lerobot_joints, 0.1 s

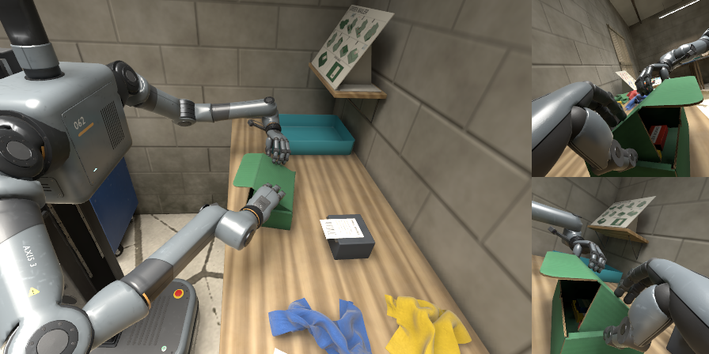R joints 30 51 -55 115 60 -11 12, 526 35 120, 10 66 -74, 60 56 58, 45, tips 16 16 123, 26 77 124, 6 77 124, -15 78 121. L joints 23 45 -3 73 120 -85 -60, 561 267 120, -10 -66 -74, -42 71 -57, 44, tips 17 -16 123, 26 -76 124, 6 -77 124, -15 -78 121. Torso joints 681. Base. Camera 497 -575 662, 4 80 -59, 100 -1 5
{"right_j1.pos": 29.9, "right_j2.pos": 50.5, "right_j3.pos": -55.4, "right_j4.pos": 114.9, "right_j5.pos": 60.5, "right_j6.pos": -11.3, "right_j7.pos": 12.1, "right_grip.pos": 47, "right_thumb_x.pos": 16.2, "right_thumb_y.pos": 16.0, "right_thumb_z.pos": 123.3, "right_index_x.pos": 26.3, "right_index_y.pos": 77.0, "right_index_z.pos": 124.4, "right_middle_x.pos": 5.6, "right_middle_y.pos": 77.3, "right_middle_z.pos": 124.5, "right_ring_x.pos": -15.3, "right_ring_y.pos": 77.5, "right_ring_z.pos": 120.9, "left_j1.pos": 23.3, "left_j2.pos": 45.4, "left_j3.pos": -3.5, "left_j4.pos": 72.8, "left_j5.pos": 119.7, "left_j6.pos": -85.2, "left_j7.pos": -59.7, "left_grip.pos": 46, "left_thumb_x.pos": 17.0, "left_thumb_y.pos": -16.2, "left_thumb_z.pos": 123.2, "left_index_x.pos": 26.2, "left_index_y.pos": -76.1, "left_index_z.pos": 124.4, "left_middle_x.pos": 5.6, "left_middle_y.pos": -77.4, "left_middle_z.pos": 124.4, "left_ring_x.pos": -15.3, "left_ring_y.pos": -77.6, "left_ring_z.pos": 121.0, "t1.pos": 681.0, "forward.pos": 0.0, "left.pos": 0.0, "turn_left.pos": 0.0}

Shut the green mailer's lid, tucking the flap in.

{"right_j1.pos": 29.9, "right_j2.pos": 50.5, "right_j3.pos": -55.3, "right_j4.pos": 114.9, "right_j5.pos": 60.5, "right_j6.pos": -11.3, "right_j7.pos": 12.1, "right_grip.pos": 49, "right_thumb_x.pos": 17.2, "right_thumb_y.pos": 14.0, "right_thumb_z.pos": 123.4, "right_index_x.pos": 26.3, "right_index_y.pos": 78.0, "right_index_z.pos": 124.4, "right_middle_x.pos": 5.6, "right_middle_y.pos": 80.3, "right_middle_z.pos": 124.5, "right_ring_x.pos": -15.3, "right_ring_y.pos": 79.5, "right_ring_z.pos": 120.9, "left_j1.pos": 24.7, "left_j2.pos": 51.0, "left_j3.pos": -11.2, "left_j4.pos": 72.0, "left_j5.pos": 127.6, "left_j6.pos": -81.2, "left_j7.pos": -62.7, "left_grip.pos": 44, "left_thumb_x.pos": 17.0, "left_thumb_y.pos": -18.2, "left_thumb_z.pos": 123.2, "left_index_x.pos": 26.2, "left_index_y.pos": -75.7, "left_index_z.pos": 125.0, "left_middle_x.pos": 5.6, "left_middle_y.pos": -75.4, "left_middle_z.pos": 124.4, "left_ring_x.pos": -15.3, "left_ring_y.pos": -75.5, "left_ring_z.pos": 121.0, "t1.pos": 681.6, "forward.pos": 0.0, "left.pos": 0.0, "turn_left.pos": 0.0}
